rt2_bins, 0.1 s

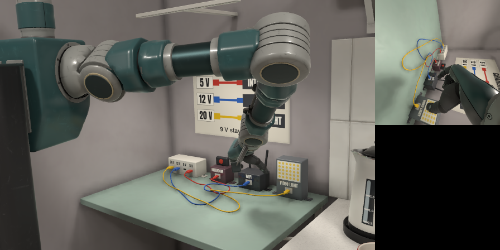R 462 -376 137, 64 -30 -70, 42 91 0, 50, tips 15 3 124, 15 91 125, 6 44 74, -10 40 66, -21 39 59. Base. Camera -595 -589 455, 92 36 -17, 35 -93 -5

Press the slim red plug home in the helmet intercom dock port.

0 122 134 132 128 128 124 123 128 128 128 128 128 128 128 128 128 128 128 128 128 128 128 128 128 128
